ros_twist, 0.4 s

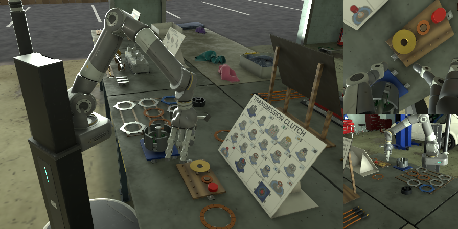R 214 -488 942, 0 -9 -100, -96 -27 2, 66, tips 0 -46 176, 30 125 157, 0 44 178, -30 125 157. Base. Camera -611 -1086 1601, 69 57 -45, 64 -77 0

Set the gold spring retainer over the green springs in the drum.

twist: {linear: {x: 0.012, y: -0.121, z: -0.050}, angular: {x: 0.15, y: 0.10, z: 1.29}}
gripper: {position: 0.066}
thumb: {thumb_x: 0.000, thumb_y: 0.000, thumb_z: 0.000}
index: {index_x: 0.000, index_y: 0.000, index_z: 0.000}
middle: {middle_x: 0.000, middle_y: 0.000, middle_z: 0.000}
ring: {ring_x: 0.000, ring_y: 0.000, ring_z: 0.000}
cmd_vel: {linear: {x: 0.000, y: 0.000}, angular: {z: 0.000}}
